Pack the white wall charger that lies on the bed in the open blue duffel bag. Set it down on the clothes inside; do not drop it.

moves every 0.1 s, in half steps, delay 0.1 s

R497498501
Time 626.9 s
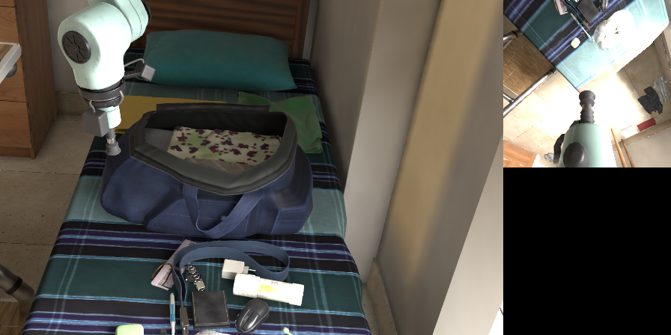C533 R455637466510599504592493463040e409510495

R501512514499502497500
R508534536497504494500
R515554553493506487500
R518566564492508482500
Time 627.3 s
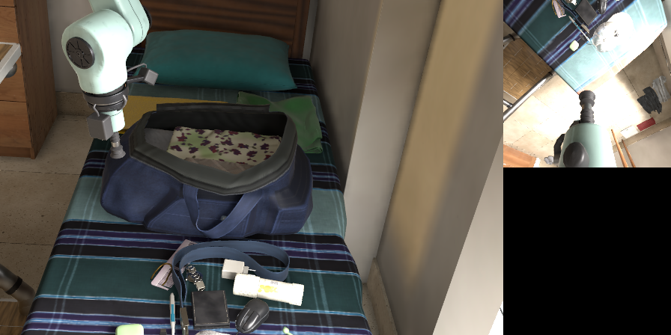C533 R457643471513599503591489461040e412511497

R519574569493510476500
R522576573495512472500
R523578571497514471500
R524578570501512469500
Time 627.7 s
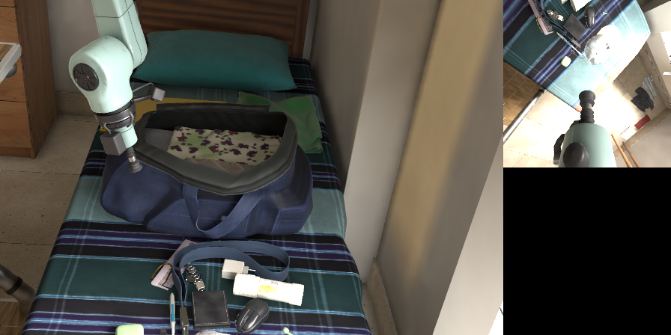C533 R462660486531595496584471455040e425521502

R524580570504512471500e572584484
R525580568508512472500e572594489
R528580567511512476500
R529582565514512483500
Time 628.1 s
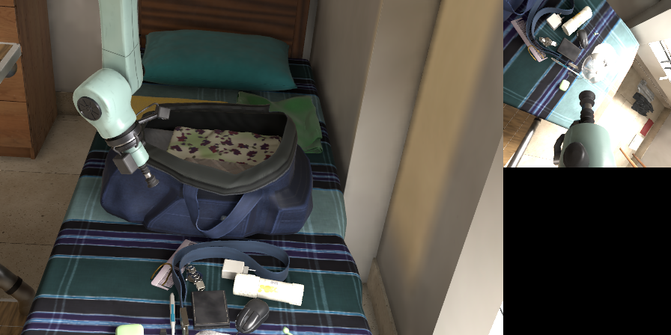C533 R468678501549587496572457446040e441539501

R529582563516510491500
R530582562516510495500
R530582562517510498500
R531584560519510499500e530594507
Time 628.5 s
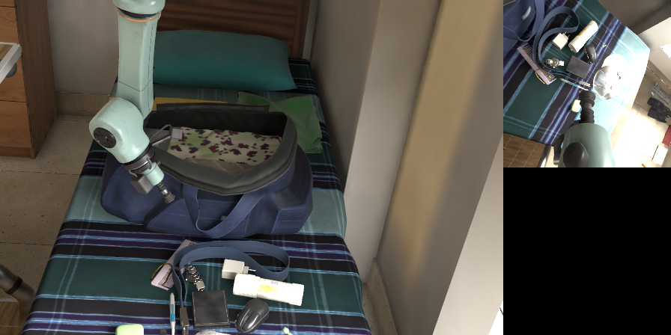C533 R475696515554584501564459435040e452560500

R532584558518510501500e525594509
R532584558518508501500e521594507
R534584555516508500500e515594510
R535584553513508500500
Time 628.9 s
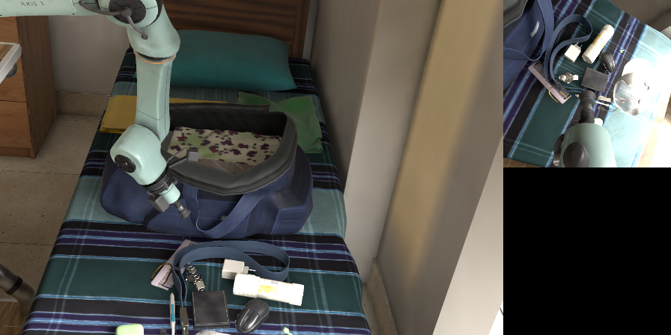C533 R482716528554584508559469426040e458581502

R535584553512508502500
R536582551510508503500
R533574545506506501500
R528564537504504500500
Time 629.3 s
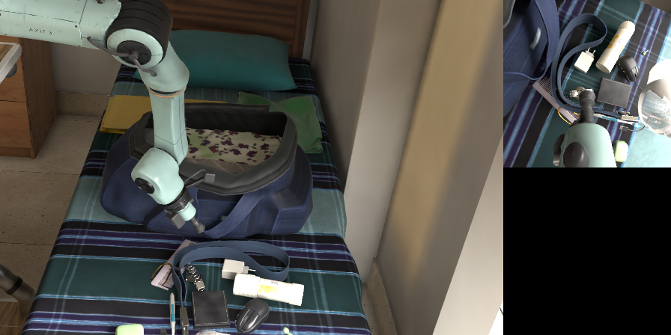C533 R490735539553584512555476420040e460601507

R519542524
hold
R499500502500500500500
hold
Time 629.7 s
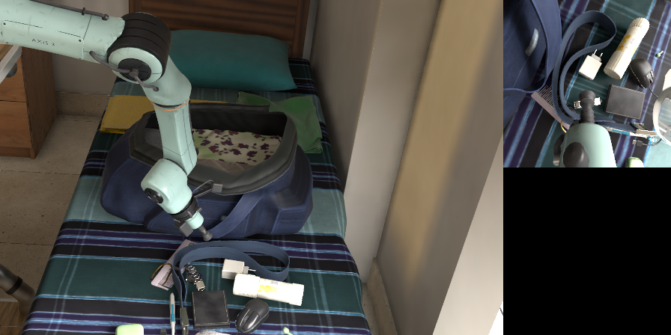C533 R494742543553584512554477419040e459611512

R499498502500500500460
R512508499498500508500
R528526499495500518500
R533538497493502526500
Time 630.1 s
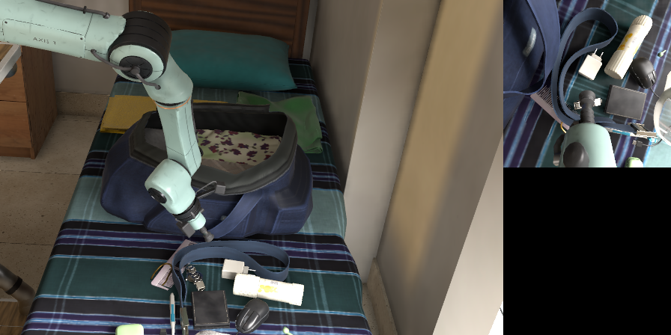C533 R496744543549586511555479419000e459611515

R530536498495502527500
R536526506496502525500
R539524507497500528500e428584655
R541526513495500531500e432606584
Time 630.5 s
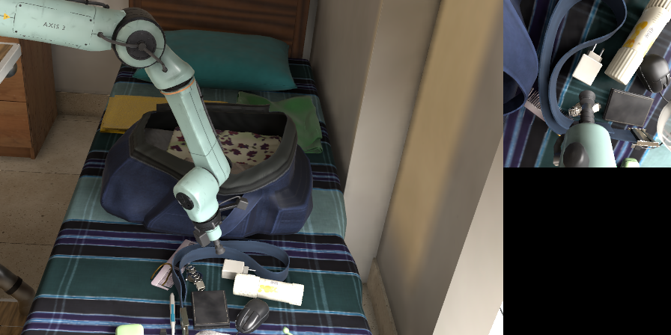C533 R504752544532595508557487419000e452619545

R529540504490500531500
R522544505490500527500
R511538501496500516500
R504530497499502506500
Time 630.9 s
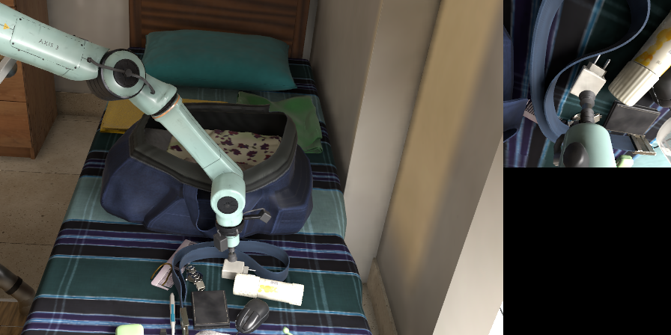C533 R510762545509600502559496420000e439648549

R502524496499502502500e489542462
R501518498500500500500e495524472
Re499508486
hold
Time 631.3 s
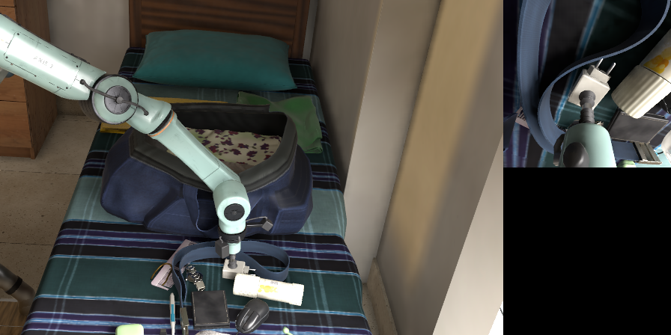C533 R511766545508600502559497419000e437654543

R498502499
hold
R499498497
R499484497
R498462499
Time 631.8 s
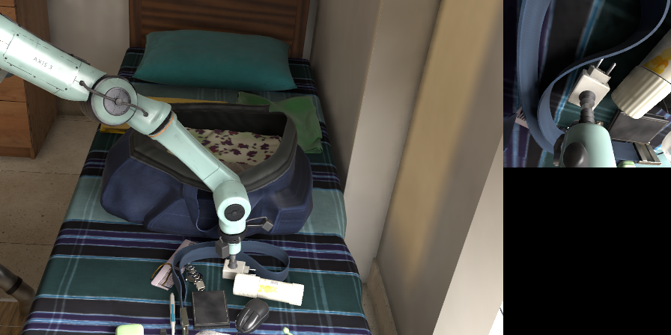C533 R511766545508600502559497419000e437654543

R500438500499500497500
R499420502500498496500
R499402502502496488500
R499392502505494478500
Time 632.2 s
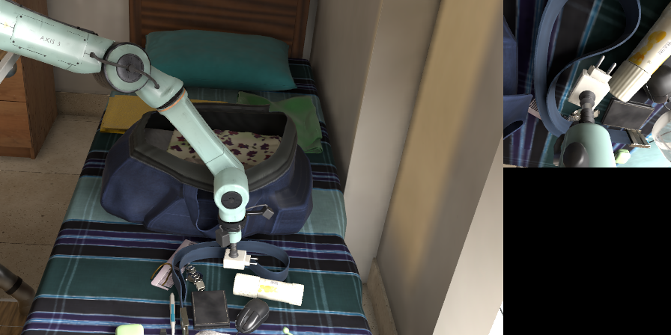C533 R511751545512599503560495420000e446627554

R497390501504494471500
R497392501505492466500
R496392503506492464500
R495392504505490466500e532372390
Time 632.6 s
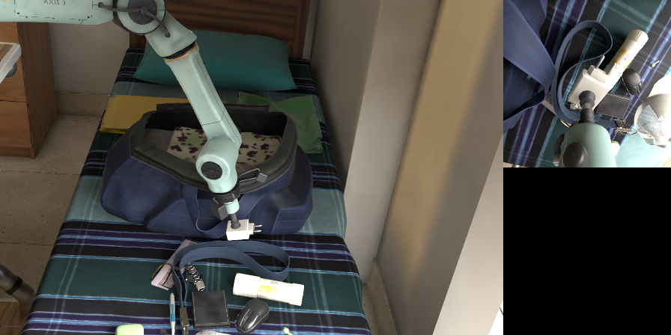C533 R510731545531595507561485422000e452602552

R494390511504490468500
R491390520503490470500
R486398535502490479500
R477410551503488490500
